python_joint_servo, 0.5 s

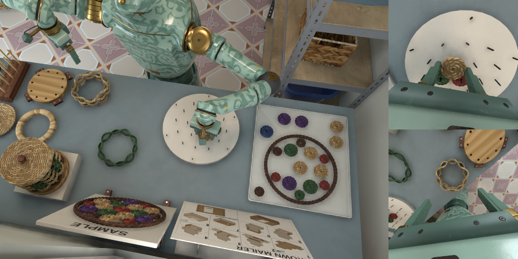R joints 148 51 -86 119 -101 135 -137, 397 -210 281, 1 0 -100, -33 -94 0, 110. L joints 70 80 -43 125 135 -126 87, 434 375 67, 0 0 -100, 0 -100 0, 57. Torso joints 153. Base. Camera 860 514 1140, -37 -16 -92, -37 93 -1
right.servo_j([2.580, 0.887, -1.506, 2.069, -1.764, 2.356, -2.388])
right.gripper.move(0.110)
left.servo_j([1.229, 1.389, -0.752, 2.179, 2.351, -2.204, 1.522])
left.gripper.move(0.057)
torso.move(0.153)
base.move(0.000, 0.000, 0.000)

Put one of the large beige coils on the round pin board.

left.servo_j([1.190, 1.396, -0.750, 2.178, 2.299, -2.155, 1.480])
left.gripper.move(0.049)
